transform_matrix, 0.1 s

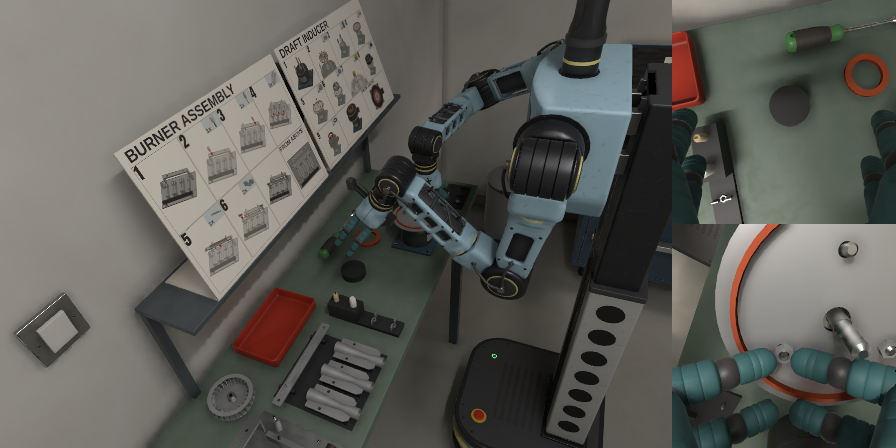R 374 -76 87, 3 -7 -100, 88 48 0, 7, tips 19 -12 109, 19 12 109, -19 11 109, -19 -11 108. L 447 186 185, 48 -12 -87, -25 -97 0, 112, tips 19 66 131, 19 -66 131, -19 -66 131, -19 66 132. Base. Camera 49 920 876, 42 -66 -62, -89 -44 -13
right matrix: -0.475 0.879 0.035 0.374 0.877 0.476 -0.070 -0.076 -0.078 -0.003 -0.997 0.087; gripper: 0.007; thumb: 0.019 -0.012 0.109; index: 0.019 0.012 0.109; middle: -0.019 0.011 0.109; ring: -0.019 -0.011 0.108
left matrix: 0.840 -0.246 0.483 0.447 -0.212 -0.969 -0.124 0.186 0.499 0.001 -0.867 0.185; gripper: 0.112; thumb: 0.019 0.066 0.131; index: 0.019 -0.066 0.131; middle: -0.019 -0.066 0.131; ring: -0.019 0.066 0.132
base: 0.000 0.000 0.000

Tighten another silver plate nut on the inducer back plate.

right matrix: -0.491 0.870 0.038 0.375 0.868 0.493 -0.068 -0.075 -0.078 0.000 -0.997 0.086; index: 0.019 0.011 0.109; middle: -0.019 0.011 0.108; ring: -0.019 -0.011 0.109
left matrix: 0.840 -0.246 0.483 0.447 -0.213 -0.969 -0.123 0.186 0.499 0.001 -0.867 0.185; ring: -0.019 0.066 0.131
